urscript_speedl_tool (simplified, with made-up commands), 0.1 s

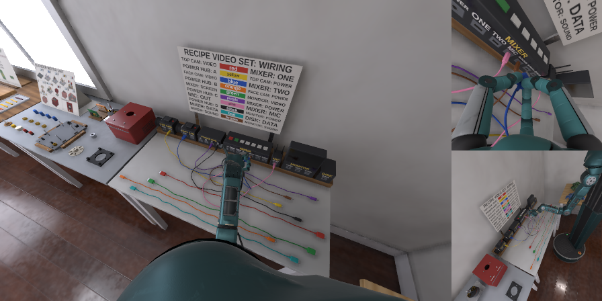R 101 667 511, 58 49 65, 81 -43 -40, 8, tips 0 -18 151, -1 -1 145, -15 9 151. Base. Head -18 50. Camera 794, 0 76 65, 100 0 0

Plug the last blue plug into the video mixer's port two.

speedl(in_tool([0.027, -0.155, 0.052, 0.52, 0.23, -0.32]), a=5)
rq_move(255)
set_thumb([0.000, 0.010, -0.006])
set_index([-0.018, -0.009, -0.012])
set_middle([0.010, -0.010, -0.010])
set_base([0.000, 0.000, 0.00])
set_head([0.00, 0.00])
